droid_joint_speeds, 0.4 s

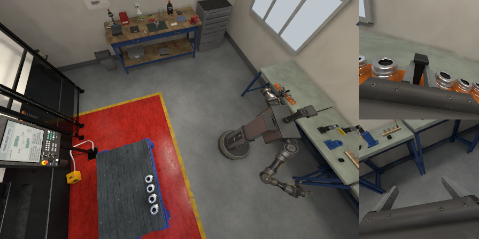R joints -52 38 71 115 -57 1 -119, 285 -640 936, 83 0 -56, 0 -100 0, 110. L joints 31 57 -67 67 43 -19 -105, 653 640 883, 93 36 -2, 36 -93 0, 22. Torso joints 735. Base. Camera -1009 -433 2422, 0 40 -92, 100 -3 -1

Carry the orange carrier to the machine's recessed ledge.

[-0.01, -0.01, 0.01, -0.03, 0.00, 0.03, -0.02, 0.00, 0.02, 0.15, 0.02, 0.27, -0.03, -0.14, -0.07, 1.00, 0.000, 0.000, 0.000, 0.000]
